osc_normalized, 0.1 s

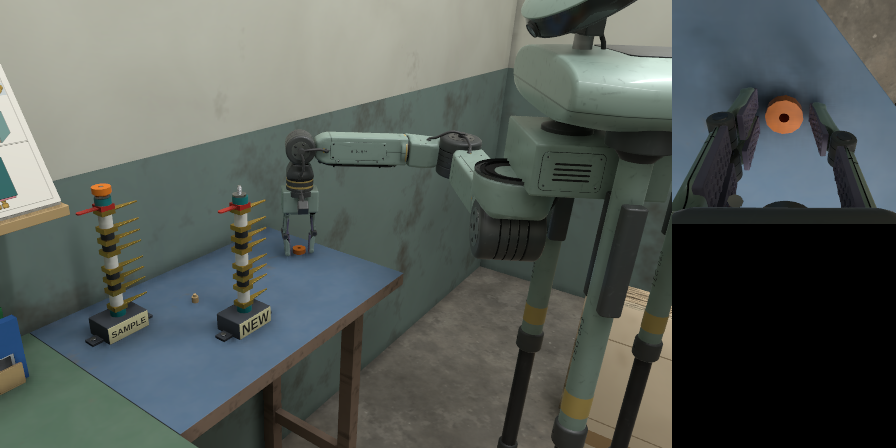R 629 -325 22, 0 0 -100, -97 -23 0, 44. Base. Camera 459 924 608, 6 -92 -39, -100 -8 3

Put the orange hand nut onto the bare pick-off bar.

[0.000, 0.000, 0.000, 0.000, 0.000, 0.000, 0.65, 0.000, 0.000, 0.000]
